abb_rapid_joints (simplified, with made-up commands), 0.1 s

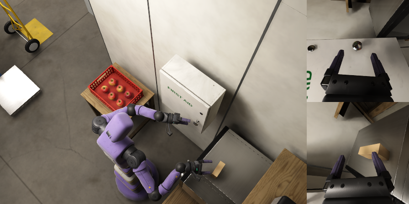R joints -40 54 55 123 12 -56 -81, 293 -512 134, 69 -69 -22, -62 -41 -67, 68. L joints 70 -8 -60 83 -149 41 -67, 407 -240 201, 53 -84 -16, -1 18 -98, 68. Torso joints 617. Camera -114 -571 1934, 26 31 -92, 68 -74 -6
T_ROB_R: MoveAbsJ [-40.1,54.4,54.7,122.5,12.3,-56.4,-81.1], v10, fine, tool0;
T_ROB_R: g_MoveTo 68.0;
T_ROB_L: MoveAbsJ [70.0,-8.1,-60.1,82.6,-149.4,41.3,-67.0], v10, fine, tool0;
T_ROB_L: g_MoveTo 68.0;
Set_torso [616.7];

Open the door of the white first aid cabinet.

T_ROB_R: MoveAbsJ [-35.1,60.8,54.7,118.5,23.5,-69.6,-74.6], v300, fine, tool0;
T_ROB_L: MoveAbsJ [70.0,-8.0,-60.1,82.5,-149.3,41.2,-67.0], v10, fine, tool0;
